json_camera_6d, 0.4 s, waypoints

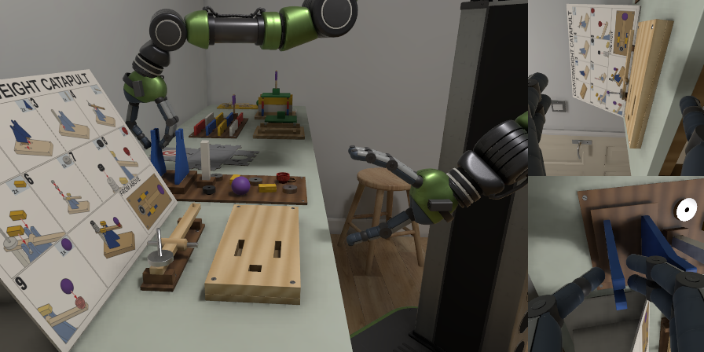R -240 -78 880, 11 95 30, 99 -8 -11, 22, tips 0 -20 146, 12 19 147, -12 19 147. L 150 34 639, -100 1 8, 3 95 31, 126, tips 0 75 145, 12 -74 147, -12 -74 147. Base. Camera 1069, 0 -95 -31
{"right": {"position": [-0.240, -0.078, 0.880], "rotation": [0.077, -0.311, 0.947, 0.991, -0.079, -0.107], "gripper": 0.022, "thumb": [0.000, -0.020, 0.146], "index": [0.012, 0.019, 0.147], "middle": [-0.012, 0.019, 0.147]}, "left": {"position": [0.150, 0.034, 0.639], "rotation": [0.069, -0.311, 0.948, 0.034, 0.950, 0.309], "gripper": 0.126, "thumb": [0.000, 0.075, 0.145], "index": [0.012, -0.074, 0.147], "middle": [-0.012, -0.074, 0.147]}, "base": [0.000, 0.000, 0.000]}

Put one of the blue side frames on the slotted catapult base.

{"right": {"position": [-0.240, -0.077, 0.880], "rotation": [0.077, -0.310, 0.947, 0.991, -0.078, -0.106], "gripper": 0.009, "thumb": [0.000, -0.013, 0.146], "index": [0.012, 0.012, 0.147], "middle": [-0.012, 0.012, 0.147]}, "left": {"position": [0.150, 0.035, 0.639], "rotation": [0.069, -0.312, 0.948, 0.034, 0.950, 0.310], "gripper": 0.126, "thumb": [0.000, 0.075, 0.145], "index": [0.012, -0.074, 0.147], "middle": [-0.012, -0.074, 0.147]}, "base": [0.000, 0.000, 0.000]}
